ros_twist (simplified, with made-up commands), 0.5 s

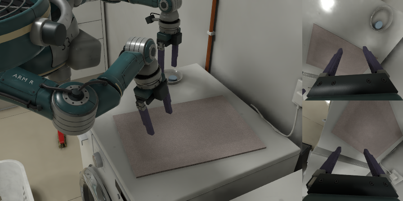R 341 67 169, 16 19 -97, 31 92 23, 74. L 275 376 145, 1 -1 -100, 32 95 -1, 66. Camera 551 -658 772, -25 77 -58, 95 31 1

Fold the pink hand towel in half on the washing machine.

right_twist: {linear: {x: 0.123, y: 0.081, z: -0.103}, angular: {x: 0.72, y: -0.16, z: -0.75}}
right_gripper: {position: 0.066}
left_twist: {linear: {x: 0.044, y: -0.063, z: -0.107}, angular: {x: -0.03, y: -0.04, z: -0.83}}
left_gripper: {position: 0.066}
